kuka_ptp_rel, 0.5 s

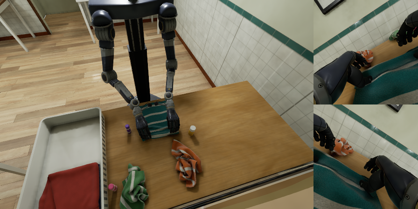R joints 23 23 -60 58 -76 -18 111, 635 -77 831, 58 18 -80, 81 0 59, 42, tips 16 23 123, 21 79 125, 4 79 125, -13 78 122, -28 80 110. L joints 13 18 -39 58 -82 -12 107, 636 80 831, 58 -18 -80, -81 -1 -59, 42, tips 16 -22 124, 21 -79 126, 4 -79 125, -13 -78 122, -29 -80 110. Torso joints 670. Base. Camera 1046 -119 1733, -58 15 -80, 26 97 -1

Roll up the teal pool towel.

R: PTP_REL {A1 2.51, A2 5.71, A3 -7.04, A4 3.81, A5 44.62, A6 -5.39, A7 -35.28}
R: GRIP(65.9)
R: SET_thumb({thumb_x -0.1, thumb_y -9.6, thumb_z -0.8})
R: SET_index({index_x 0.5, index_y -1.3, index_z 0.6})
R: SET_ring({ring_x 0.3, ring_y 2.2, ring_z 0.5})
R: SET_little({little_x 0.2, little_y 2.2, little_z -0.2})
L: PTP_REL {A1 8.37, A2 5.92, A3 -14.98, A4 3.96, A5 53.01, A6 -8.74, A7 -41.51}
L: GRIP(65.2)
L: SET_thumb({thumb_x -0.3, thumb_y 6.8, thumb_z -1.6})
L: SET_index({index_x -0.1, index_y 1.4, index_z -0.3})
L: SET_ring({ring_x 0.3, ring_y -1.5, ring_z -0.3})
L: SET_little({little_x 1.2, little_y -1.2, little_z -0.2})
